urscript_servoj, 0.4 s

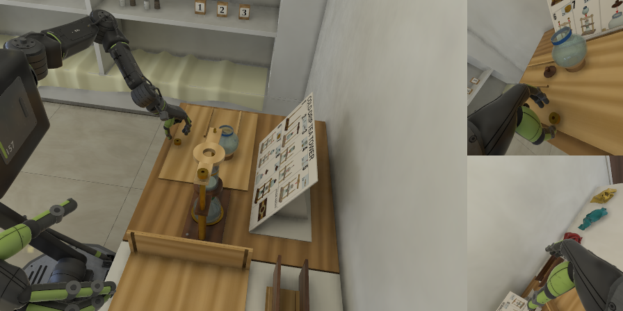R joints 61 102 -25 113 -85 58 -68, 442 -416 1306, 70 65 -29, 57 -75 -33, 96, tips 15 -12 123, 21 106 124, 4 106 125, -13 107 122, -28 104 102. L joints 80 73 -111 121 31 -71 105, 415 370 840, 0 0 -100, -80 -60 0, 46, tips 15 -16 124, 24 -78 125, 6 -77 125, -10 -41 66, -21 -39 59. Torso joints 428. Base. Camera 607 -656 1699, 2 73 -68, 100 4 7
servoj([1.0642, 1.7767, -0.4369, 1.9669, -1.4873, 1.0089, -1.1868]) # right
rq_move(0) # right
set_thumb([0.015, -0.012, 0.123]) # right
set_index([0.021, 0.106, 0.124]) # right
set_middle([0.004, 0.106, 0.125]) # right
set_ring([-0.013, 0.107, 0.122]) # right
set_little([-0.028, 0.104, 0.102]) # right
servoj([1.3962, 1.2776, -1.9355, 2.1151, 0.5352, -1.2394, 1.8325]) # left
rq_move(132) # left
set_thumb([0.015, -0.016, 0.124]) # left
set_index([0.024, -0.078, 0.125]) # left
set_middle([0.006, -0.077, 0.125]) # left
set_ring([-0.010, -0.041, 0.066]) # left
set_little([-0.021, -0.039, 0.059]) # left
set_torso([0.428])
set_base([0.000, 0.000, 0.0000])

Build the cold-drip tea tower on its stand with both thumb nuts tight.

servoj([1.3793, 1.2692, -1.9390, 2.1082, 0.5186, -1.2336, 1.8489]) # left
set_ring([-0.010, -0.041, 0.065]) # left
set_little([-0.022, -0.039, 0.059]) # left
set_base([0.000, 0.000, -0.0002])
